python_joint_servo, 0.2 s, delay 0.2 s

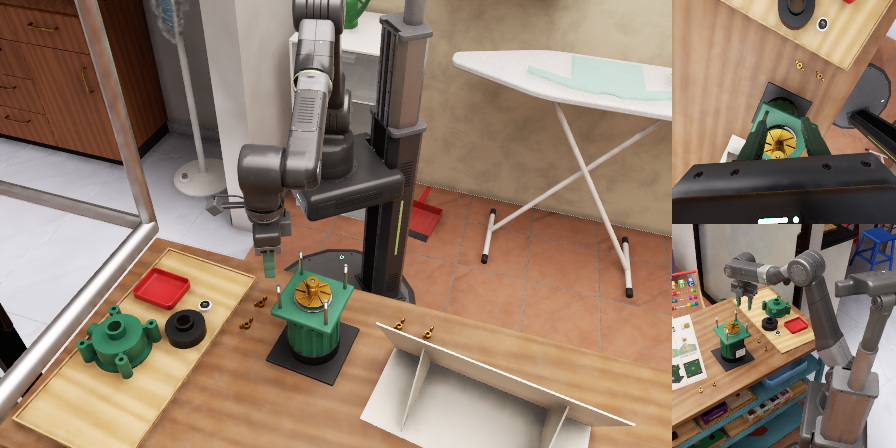R joints -63 39 66 0 74 78, 376 476 262, 0 0 -100, -25 -97 0, 44. Torso joints 483. Base. Camera 552 1203 1037, -29 -68 -67, -92 38 2
arm.servo_j([-1.099, 0.678, 1.160, -0.003, 1.299, 1.354])
arm.gripper.move(0.044)
torso.move(0.483)
base.move(0.000, 0.000, 0.000)

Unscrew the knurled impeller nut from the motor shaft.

arm.servo_j([-1.232, 0.679, 1.180, 0.002, 1.278, 1.749])
